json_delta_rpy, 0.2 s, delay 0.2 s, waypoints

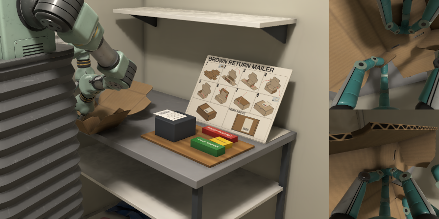R 516 183 14, 27 57 -78, 63 50 59, 0, tips 0 -1 144, 5 7 147, -6 7 146. L 607 205 73, 3 -6 -100, -97 24 -4, 73, tips 0 118 121, 8 -4 144, -7 -3 144. Base. Camera -701 -956 592, 82 48 -31, 51 -86 1

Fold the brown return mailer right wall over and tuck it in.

{"right": {"position": {"x": 0.0, "y": -2.0, "z": -5.4}, "rotation": {"roll": -0.5, "pitch": 0.2, "yaw": -0.1}, "grip": 0.22, "thumb": {"thumb_x": 0.0, "thumb_y": 19.1, "thumb_z": -12.5}, "index": {"index_x": -29.1, "index_y": -21.0, "index_z": -25.7}, "middle": {"middle_x": 26.7, "middle_y": -19.0, "middle_z": -24.3}}, "left": {"position": {"x": -32.7, "y": 4.3, "z": -4.3}, "rotation": {"roll": 1.8, "pitch": 5.4, "yaw": -0.6}, "grip": 0.41, "thumb": {"thumb_x": 0.0, "thumb_y": -0.6, "thumb_z": 0.5}, "index": {"index_x": -9.0, "index_y": 5.0, "index_z": -5.0}, "middle": {"middle_x": 10.1, "middle_y": 4.6, "middle_z": -6.3}}, "base": {"forward": 0.3, "left": 0.8, "turn_left": 0.0}}
